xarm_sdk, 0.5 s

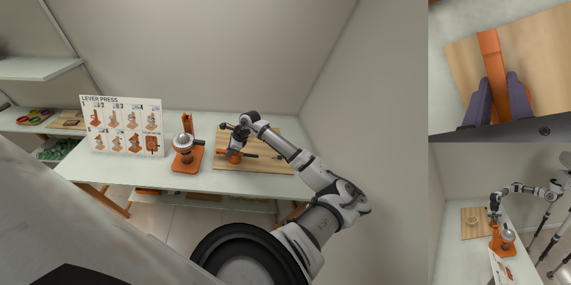R 681 175 59, -9 30 -95, 96 28 -1, 20. Camera 241 36 622, 61 30 -73, 45 -89 0
arm.set_servo_cartesian([680.5, 175.3, 58.7, -179.7, -18.0, 106.3])
arm.set_gripper_position(152)

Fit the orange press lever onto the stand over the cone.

arm.set_servo_cartesian([672.1, 199.9, 152.7, -178.8, -14.6, 85.6])
arm.set_gripper_position(2)
